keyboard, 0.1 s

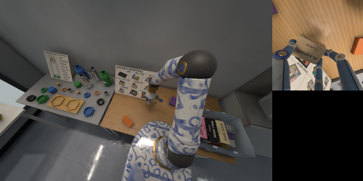R 117 702 374, -1 100 -1, -97 -1 -26, 61, tips 0 -72 150, 15 15 149, -15 15 149. Base. Camera 848, 0 83 57, 100 0 0

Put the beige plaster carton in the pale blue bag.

> d14 r4 s4 e7 x15
